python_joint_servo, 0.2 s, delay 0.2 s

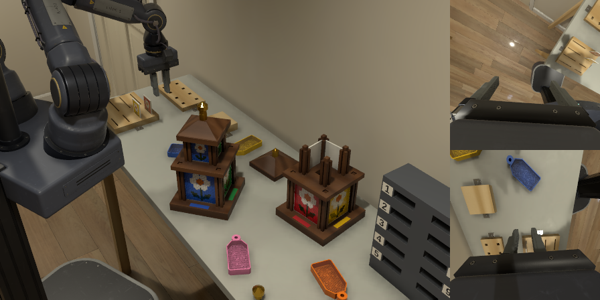R joints -67 77 -83 113 64 64 72, 409 -122 153, 0 -1 -100, -93 36 0, 26. L joints 6 8 -10 93 -19 74 -12, 401 384 334, 0 0 -100, 0 -100 0, 110. Torso joints 581. Base. Camera -635 -1119 885, 67 49 -56, 57 -82 -4
right.servo_j([-1.170, 1.336, -1.443, 1.972, 1.118, 1.125, 1.265])
right.gripper.move(0.026)
left.servo_j([0.106, 0.136, -0.181, 1.631, -0.325, 1.291, -0.207])
left.gripper.move(0.110)
torso.move(0.581)
base.move(0.000, 0.000, 0.000)

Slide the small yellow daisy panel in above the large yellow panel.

right.servo_j([-1.298, 1.481, -1.326, 1.775, 1.190, 1.170, 1.614])
left.servo_j([0.106, 0.137, -0.180, 1.632, -0.325, 1.289, -0.206])
